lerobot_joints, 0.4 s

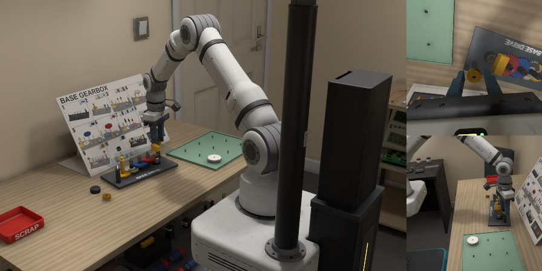R joints 20 49 82 0 49 146, 652 -215 847, 0 0 -100, -24 97 0, 38. Torso joints 480. Base. Camera -466 941 1511, 57 -73 -37, -79 -61 0
{"j1.pos": 20.0, "j2.pos": 49.0, "j3.pos": 82.0, "j4.pos": 0.2, "j5.pos": 49.3, "j6.pos": 145.8, "grip.pos": 35, "t1.pos": 480.1, "forward.pos": 0.0, "left.pos": 0.0, "turn_left.pos": 0.0}

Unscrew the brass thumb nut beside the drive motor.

{"j1.pos": 19.9, "j2.pos": 49.1, "j3.pos": 81.7, "j4.pos": -0.3, "j5.pos": 49.7, "j6.pos": 146.3, "grip.pos": 2, "t1.pos": 480.1, "forward.pos": 0.2, "left.pos": 0.0, "turn_left.pos": 0.0}
